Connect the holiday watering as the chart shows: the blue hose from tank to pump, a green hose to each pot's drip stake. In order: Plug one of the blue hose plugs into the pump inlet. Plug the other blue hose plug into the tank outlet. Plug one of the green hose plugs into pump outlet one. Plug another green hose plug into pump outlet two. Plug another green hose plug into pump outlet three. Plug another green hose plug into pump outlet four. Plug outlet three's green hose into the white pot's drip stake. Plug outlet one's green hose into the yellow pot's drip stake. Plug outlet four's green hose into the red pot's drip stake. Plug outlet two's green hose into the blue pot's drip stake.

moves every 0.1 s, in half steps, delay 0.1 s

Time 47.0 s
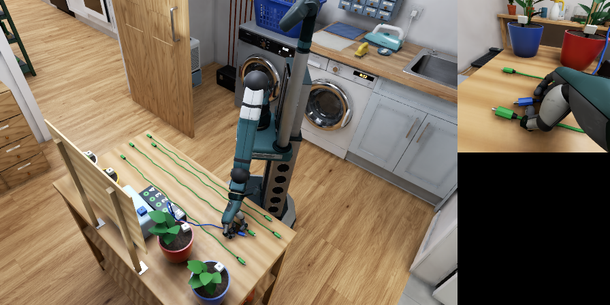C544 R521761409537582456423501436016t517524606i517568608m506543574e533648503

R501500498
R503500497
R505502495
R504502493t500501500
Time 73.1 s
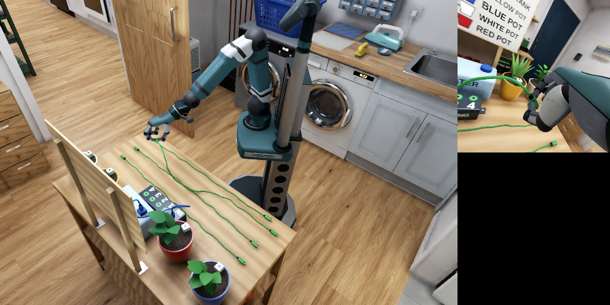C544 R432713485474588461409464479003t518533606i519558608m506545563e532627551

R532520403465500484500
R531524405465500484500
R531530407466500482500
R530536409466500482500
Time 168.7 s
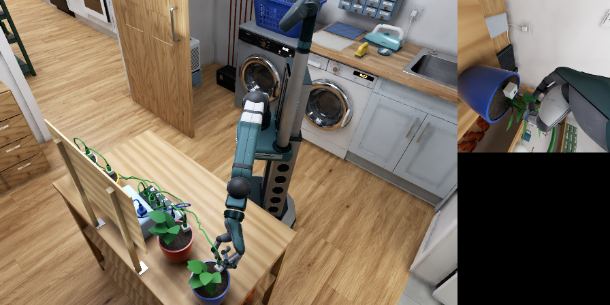C544 R501719359432553449563506422003t518533606i518558608m507545562e533663490

hold
R502500501
R502506501498500499500
R502512501496500501500
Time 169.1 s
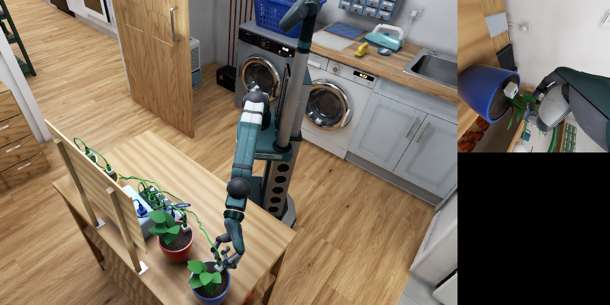C544 R501720359432553449563505422003t518533606i518558608m507545563e533663490

R500512500496500499500
R500510500498500499500
R500508500
R500508500
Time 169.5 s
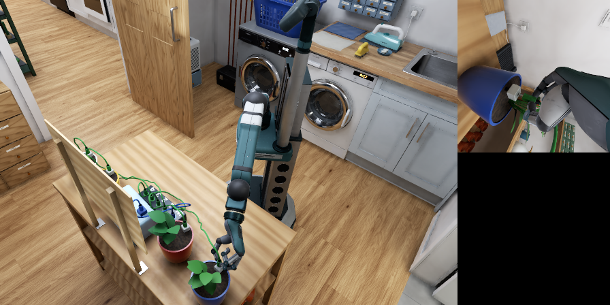C544 R501722358432552448562503422003t518533606i518558608m507545563e533663490

hold
Rt500503499i501494497
Rt500504498i501493496
hold
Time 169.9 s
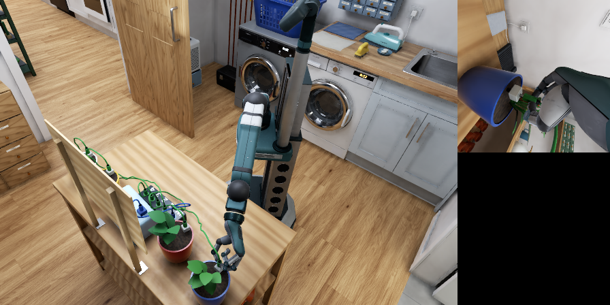C544 R501723358432552448563503422003t517534606i518558608m507545563e533664489

Rt501507497i502490495
R499502502495502496500t502514493i503485491m500499501
R499504502491504493500t503521487i505479485
R499506502491504493500m499500500
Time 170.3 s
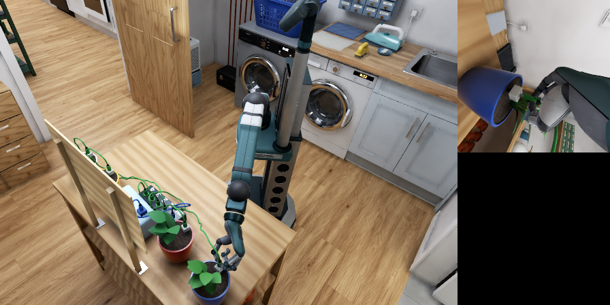C544 R501723358432552447562502422003t517534606i519557608m507545564e533663490

R499510502491504495500t503522488i504478485m500500499
R499512502491504493500
R498514501491504493500t504521487m500500499
R498518501491504493500
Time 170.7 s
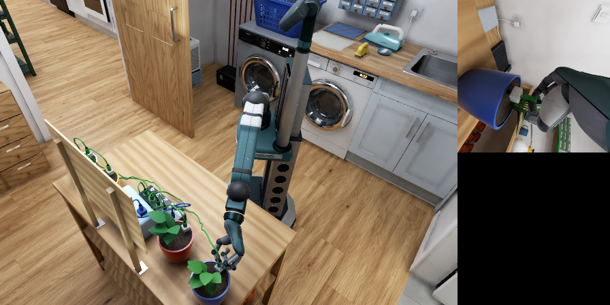C544 R501723359433551446560494420002t516534606i519557608m506545563e533663490

R498520501493502494500
R500522500497502497500
R498524499
R498526499
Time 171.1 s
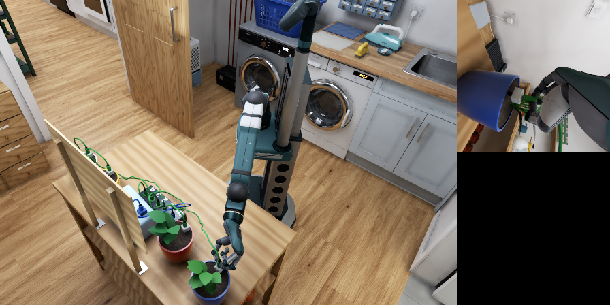C544 R501724359434550444558486420001t515535606i519557608m506545563e532663490

R498528499
hold
hold
hold
R500508500
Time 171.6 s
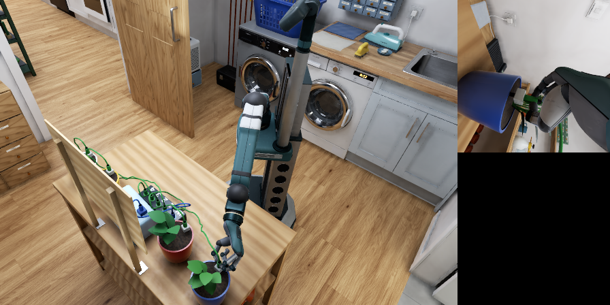C544 R501725359434550444558486420001t515535606i519557608m506545563e532664489

R500496500500500500500
R500494500
hold
hold
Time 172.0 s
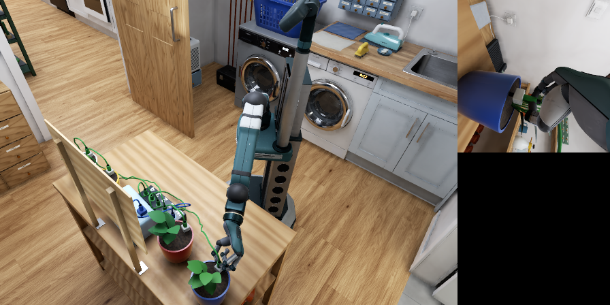C544 R501725359434551444558486420001t516534606i519557608m506545563e532663490

R500500500t503512494i502488493
R500502500t499500500i500499500
Rt500498500i500502500
Rt500495501i500504500
Rt500491500i499510499m500499503
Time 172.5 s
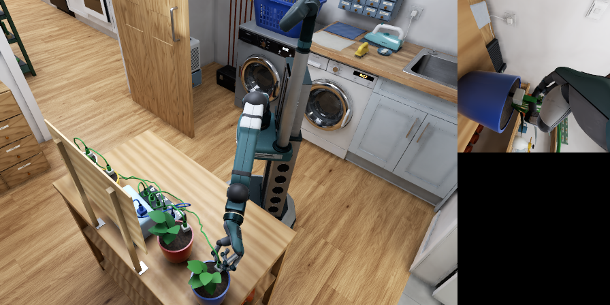C544 R501725359434550444558486420004t515533607i519559609m506545563e532663490

Rt501490501i499510499m500499506
Rt501496499i499506499
Rt501501499i499501500m500500506
Rm500500506
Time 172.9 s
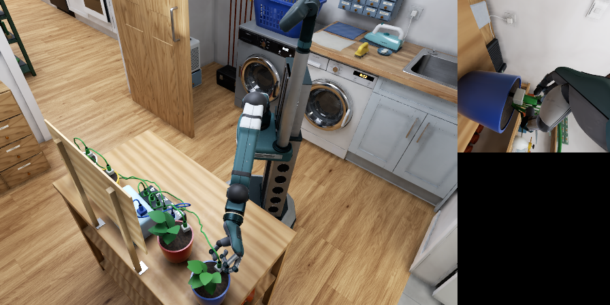C544 R501725359434550444558486420017t516524607i517569607m506544568e532663490

Rt501502500
R503498503
R515488515500498500500m500500501
R528474527
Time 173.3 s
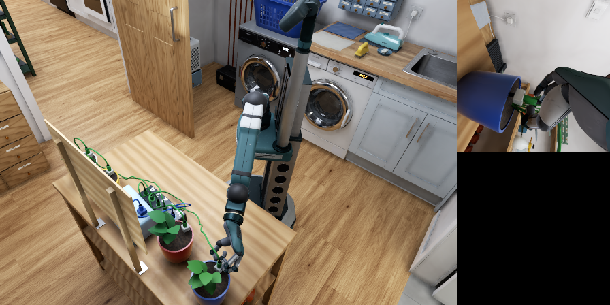C544 R502725359434550444558486420014t517526606i517568608m506544574e532663490

R540458541500496500500
R550450552500494500500
R549446562500494500500
R545446567500494500500
